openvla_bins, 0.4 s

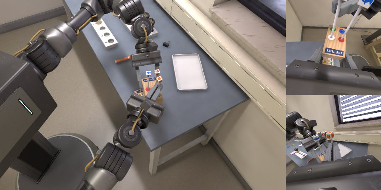R 52 -26 727, 47 -71 53, 88 39 -26, 4. L 27 -43 829, 16 98 15, -98 17 -10, 60. Camera 892, 0 -55 -84

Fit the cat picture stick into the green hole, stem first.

129 128 129 128 128 128 41 128 128 128 128 128 128 115
